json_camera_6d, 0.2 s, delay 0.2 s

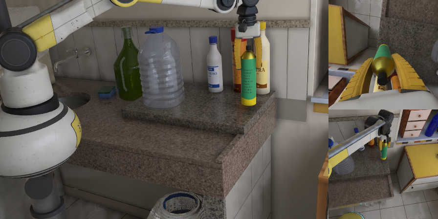R 317 -159 1455, 11 92 38, -97 2 23, 52. Camera 647, -11 -92 -38
{"arm": {"position": [0.317, -0.159, 1.455], "rotation": [-0.207, 0.393, -0.896, -0.972, 0.018, 0.233], "gripper": 0.052}}

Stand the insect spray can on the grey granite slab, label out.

{"arm": {"position": [0.288, -0.159, 1.459], "rotation": [-0.613, 0.356, -0.705, -0.783, -0.160, 0.601], "gripper": 0.042}}
